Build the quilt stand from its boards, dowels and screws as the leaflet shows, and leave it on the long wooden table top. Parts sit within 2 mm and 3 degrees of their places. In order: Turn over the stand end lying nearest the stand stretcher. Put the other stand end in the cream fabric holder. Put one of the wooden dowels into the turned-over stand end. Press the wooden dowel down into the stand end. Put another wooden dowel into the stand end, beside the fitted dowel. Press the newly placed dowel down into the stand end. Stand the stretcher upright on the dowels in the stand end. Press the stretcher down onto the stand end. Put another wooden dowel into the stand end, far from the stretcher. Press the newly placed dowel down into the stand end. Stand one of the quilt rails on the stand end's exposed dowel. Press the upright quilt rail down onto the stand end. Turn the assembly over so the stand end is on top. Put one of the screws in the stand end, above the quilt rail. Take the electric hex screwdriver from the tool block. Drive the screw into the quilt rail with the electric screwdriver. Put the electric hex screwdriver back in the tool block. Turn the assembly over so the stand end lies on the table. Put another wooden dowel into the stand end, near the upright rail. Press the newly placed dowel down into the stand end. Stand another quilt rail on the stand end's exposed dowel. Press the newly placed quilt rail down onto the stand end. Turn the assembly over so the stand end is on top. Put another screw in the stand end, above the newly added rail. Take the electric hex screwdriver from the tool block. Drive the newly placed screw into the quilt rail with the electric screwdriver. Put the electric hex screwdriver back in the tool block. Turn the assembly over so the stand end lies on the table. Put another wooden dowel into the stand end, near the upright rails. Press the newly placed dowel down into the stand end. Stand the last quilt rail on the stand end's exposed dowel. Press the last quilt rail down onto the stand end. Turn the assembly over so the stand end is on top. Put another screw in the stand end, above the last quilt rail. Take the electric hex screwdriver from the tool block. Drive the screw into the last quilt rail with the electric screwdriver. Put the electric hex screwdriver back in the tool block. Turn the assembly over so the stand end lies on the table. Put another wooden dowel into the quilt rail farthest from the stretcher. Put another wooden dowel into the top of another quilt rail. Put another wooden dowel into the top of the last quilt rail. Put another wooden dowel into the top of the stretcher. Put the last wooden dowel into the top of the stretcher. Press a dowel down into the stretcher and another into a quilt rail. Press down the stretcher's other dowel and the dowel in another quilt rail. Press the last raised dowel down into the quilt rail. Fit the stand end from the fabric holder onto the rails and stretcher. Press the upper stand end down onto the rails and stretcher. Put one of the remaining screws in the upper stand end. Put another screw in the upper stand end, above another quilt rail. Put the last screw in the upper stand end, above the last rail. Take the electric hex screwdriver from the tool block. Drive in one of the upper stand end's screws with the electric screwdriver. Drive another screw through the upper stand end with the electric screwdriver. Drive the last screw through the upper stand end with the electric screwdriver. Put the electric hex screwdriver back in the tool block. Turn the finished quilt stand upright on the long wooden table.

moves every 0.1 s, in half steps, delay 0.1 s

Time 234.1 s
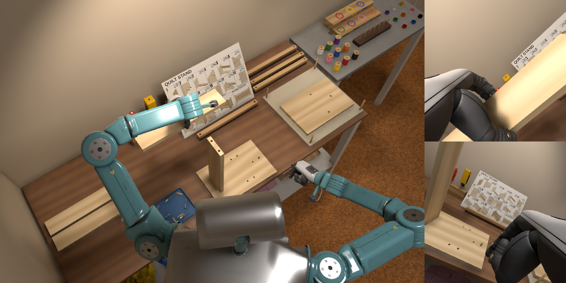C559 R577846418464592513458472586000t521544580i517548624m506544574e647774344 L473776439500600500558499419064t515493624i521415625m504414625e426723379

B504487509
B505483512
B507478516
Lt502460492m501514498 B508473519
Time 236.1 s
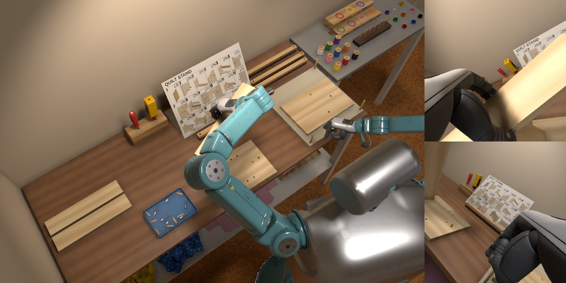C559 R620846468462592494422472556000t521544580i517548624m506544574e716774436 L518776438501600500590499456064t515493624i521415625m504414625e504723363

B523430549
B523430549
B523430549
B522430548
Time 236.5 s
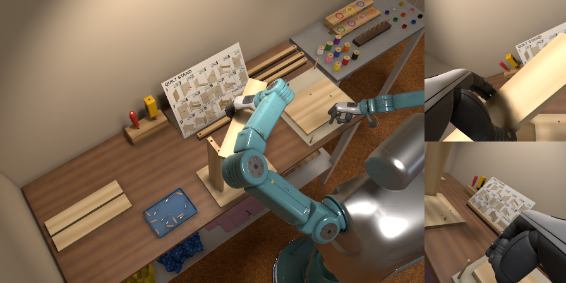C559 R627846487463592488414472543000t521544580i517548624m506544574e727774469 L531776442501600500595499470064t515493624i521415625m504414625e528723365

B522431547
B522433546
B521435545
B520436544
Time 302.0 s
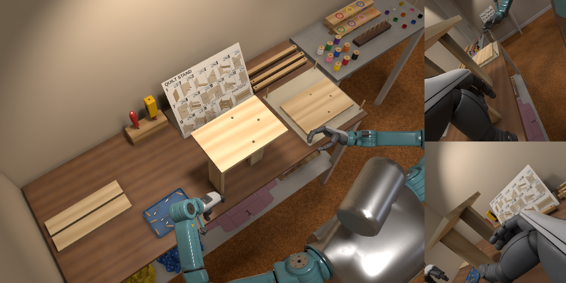C559 R601835449419500441441503581038t515520624i521573625m504573625e719814438 L501846384515599502437511423049t515497624i515410625m506456574e496815300

hold
hold
hold
hold
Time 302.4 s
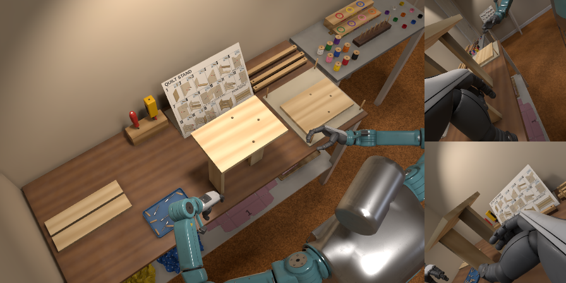C559 R601835449419500441441503580038t515520624i521573625m504573625e718814438 L501846384515599502437511423049t515497624i515410625m506456574e496815300

hold
hold
hold
L498502500502502502500
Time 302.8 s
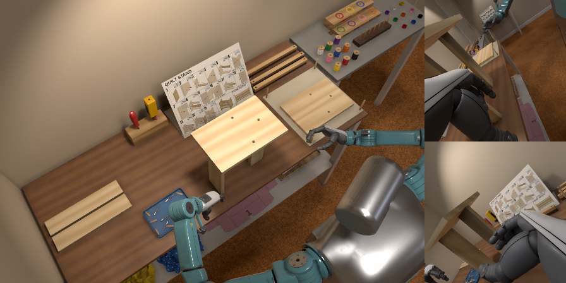C559 R601835449419500441441503580038t515520624i521573625m504573625e719814438 L502846384515599502437511423049t515497624i515410625m506456574e496815300

L496506502503506506500
L492512501505512512500
L490516503507516517500
L486518503508520521500
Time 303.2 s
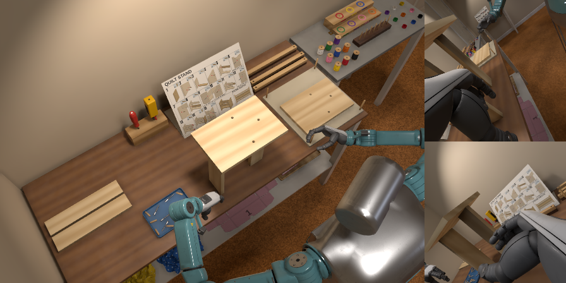C559 R601835449419500441441503580038t515520624i521573625m504573625e719814438 L499849384506600505429508430049t515497624i515410625m506456574e496815300

L482522504510524525500e498496504
L480524504512530529500e497496506
L475526506511536533500e497496510
L473528508513540535500e499500508
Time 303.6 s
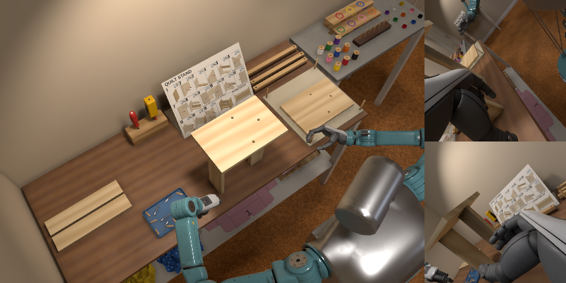C559 R601834449419500441441503580038t515520624i521573625m504573625e719814438 L495853385489599513416498445049t515497624i515410625m506456574e496815302

L469530509513544539500e499500508
L469530509513550541500e499502506
L467528511512556545500e497500510
L465526513512562547500e497498512
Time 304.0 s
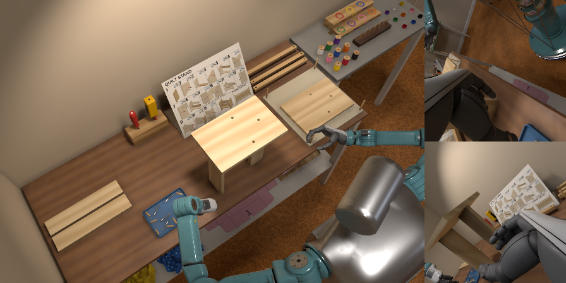C559 R601835449419500441441503580038t515520624i521573625m504573625e719814438 L487859388468590530406475476049t515497624i515410625m506456574e495815304

L465524513510566547500e497496512
L467522515508570549500
L468522517504574551500
L470520518502578550500
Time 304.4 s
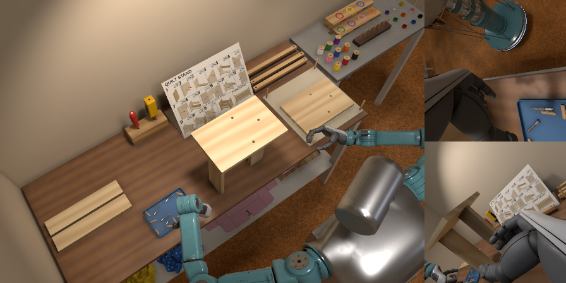C559 R601835449419500441441503580038t515520624i521573625m504573625e719814438 L480863392460574554420444519049t515497624i515410625m506456574e495815306

L470518518500580548500e497494512
L474516518496582548500e497492512
L477514516492584549500e499496512
L483514517488586547500e499498512
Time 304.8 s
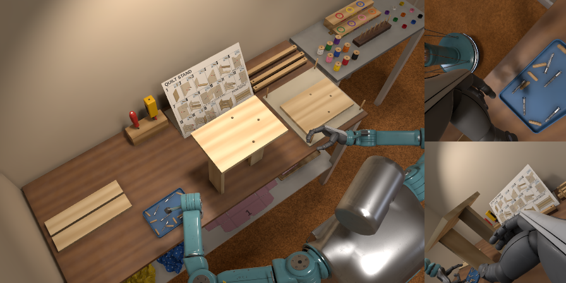C559 R601834449419500441441503580038t515520624i521573625m504573625e719814438 L475867397474564572467424556049t515497624i515410625m506456574e495814309

L485514513484586545500e499498512
L485514513482586545500e497494512
L487514509480584542500
L489514507476582540500
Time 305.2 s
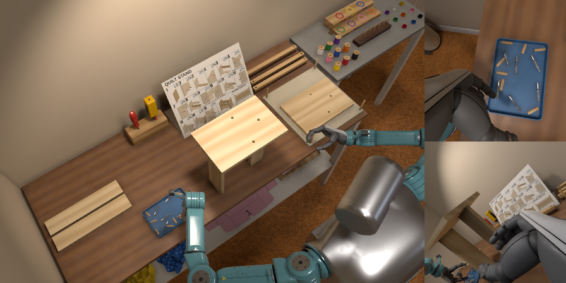C559 R601835449419500441441503580038t515520624i521573625m504573625e719814438 L473870399499569573531431566049t515497624i515410625m506456574e494813311

L492512505473580538500
L490512501471576538500
L490512499469572535500
L490512497469568531500
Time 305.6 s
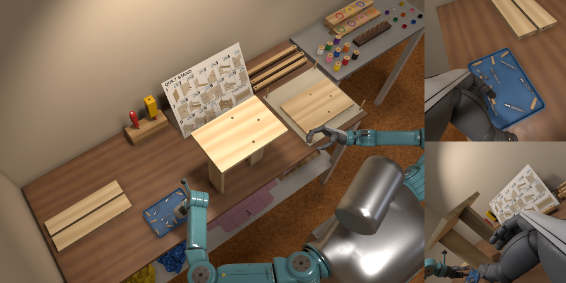C559 R601835449419500441441503580038t515520624i521573625m504573625e719814438 L471873399514584552578458546049t515497624i515410625m506456574e494813314

L488510497469564529500
L488508495470558528500
L489506493470552526500
L489504493472548524500
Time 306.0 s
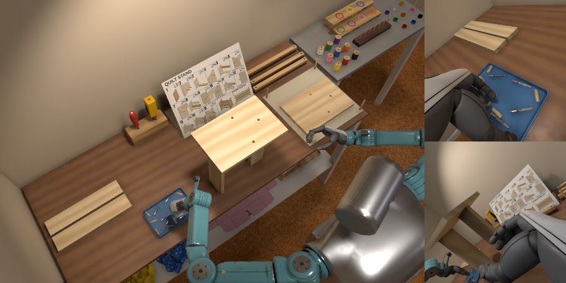C559 R601835449419500441441503580038t515520624i521573625m504573625e719814438 L469875397513596526598483514049t515497624i515410625m506456574e494812316

L489504493474542520500
L490502495477536516500
L492502495481530514500
L492502495485524513500
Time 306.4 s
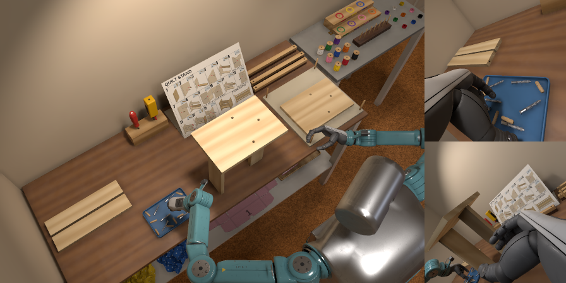C559 R601835449419500441441503580038t515520624i521573625m504573625e719814438 L466876395505600507599496488049t515497624i515410625m506456574e494811317

L494502497487518509500
L496500498492512505500
hold
hold
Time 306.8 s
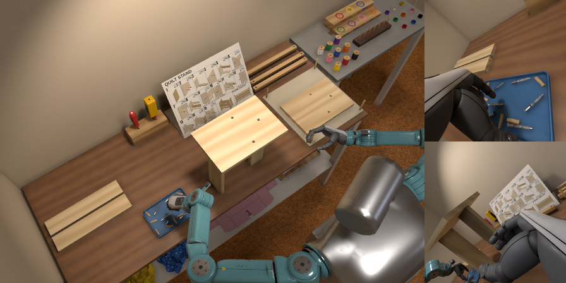C559 R601835449419500441441503580038t515520624i521573625m504573625e719814438 L465876394500600500598500479049t515497624i515410625m506456574e494811317

L500500500500500500500
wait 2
L501512512t500498498i500504494
L500524524t500493492i500509486
L501536532t501488483i501511483
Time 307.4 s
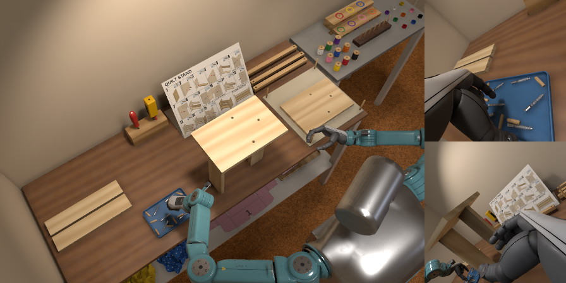C559 R601834449419500441441503580038t515520624i521573625m504573625e719814438 L465878396500600500598500479045t515495623i515414622m506456574e494812320

L501538534500500502500i501510488
L502532528t501491490i502510495
L500522520t500491496i501510499
L501512510t501490499i502512500
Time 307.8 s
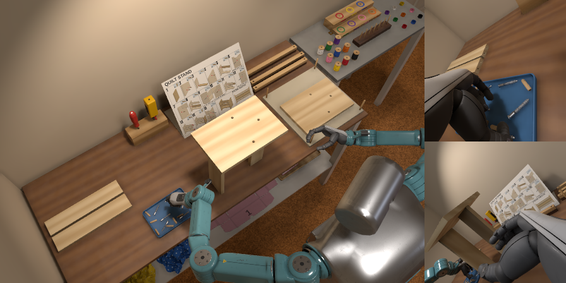C559 R601835449419500441441503580038t515520624i521573625m504573625e719814438 L465885402500600500598500479025t517482607i517428608m506456574e495816326

Lt501490500i501505500
Li501505500
Lt500496500
Lt499502499i500503499
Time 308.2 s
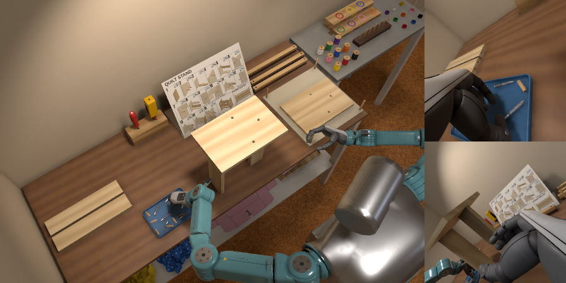C559 R601835449419500441441503580038t515520624i521573625m504573625e719814438 L466886403500600500598500479009t518470607i518437608m506456574e496816327

Lt500495496i501511495m500500498
Lt500499500i499500500m500500501
Lt500498500i500501500m500500501
Lt500500502i499495503m500500501
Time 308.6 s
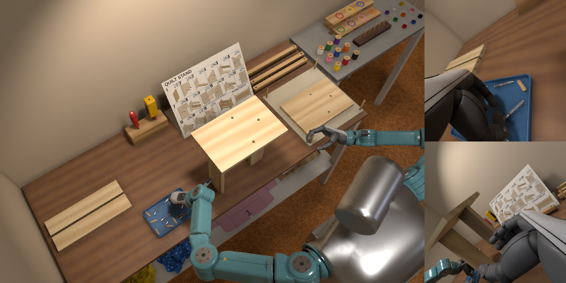C559 R601835449419500441441503580038t515520624i521573625m504573625e719814438 L466886403500600500598500479004t517468605i518441606m506457574e496816327

hold
Li500498501
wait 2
L500514500500498500500
L500528500500494500500
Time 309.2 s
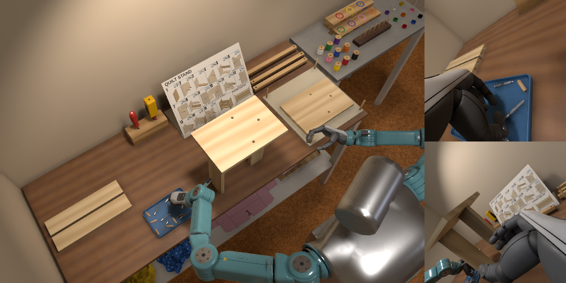C559 R601835449419500441441503580038t515520624i521573625m504573625e719814438 L466886403500600500598500479006t517468607i518438608m506457574e496817327

L500536500500494500500
L502530500500494500500
L502522498
L500514500
